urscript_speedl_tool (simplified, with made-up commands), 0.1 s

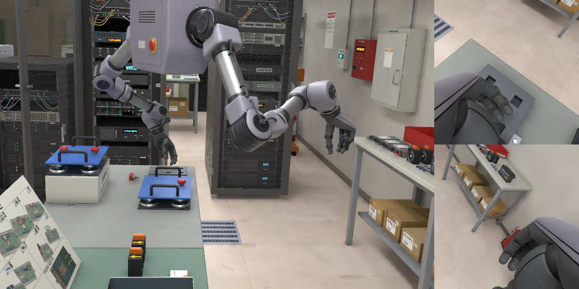R 413 366 1533, 0 100 0, 84 0 55, 31, tips 15 24 125, 22 69 125, 5 69 125, -11 40 66, -27 37 59. L -197 582 2106, 17 69 -70, -46 -58 -67, 46, tips 15 -16 125, 23 -77 126, 5 -77 125, -11 -40 66, -27 -38 59. Base. Camera 668, 1 23 97, 100 -4 0

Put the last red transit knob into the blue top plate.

right: speedl(in_tool([0.000, 0.000, 0.000, 0.00, 0.00, 0.00]), a=5)
right: rq_move(173)
right: set_thumb([0.000, 0.000, 0.000])
right: set_index([0.000, 0.000, 0.000])
right: set_middle([0.000, 0.000, 0.000])
right: set_ring([0.000, 0.000, 0.000])
right: set_little([0.000, 0.000, 0.000])
left: speedl(in_tool([-0.051, 0.052, 0.029, -0.31, 0.57, -0.88]), a=5)
left: rq_move(132)
left: set_thumb([0.000, 0.000, 0.000])
left: set_index([0.000, 0.000, 0.000])
left: set_middle([0.000, 0.000, 0.000])
left: set_ring([0.000, 0.000, 0.000])
left: set_little([0.000, 0.000, 0.000])
set_base([0.000, 0.000, 0.00])
